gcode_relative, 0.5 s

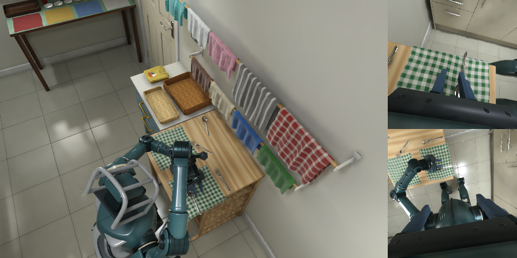R 286 -36 522, 0 0 -100, 0 -100 0, 110. L 427 31 64, 1 -59 -81, -100 0 -1, 28. Base. Camera 72 -460 1510, 30 50 -81, 88 -48 3

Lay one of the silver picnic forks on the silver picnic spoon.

T2 G91 G1 X111.6 Y13.5 Z-0.5 A5.5 B-0.2 C-0.2 S31.3
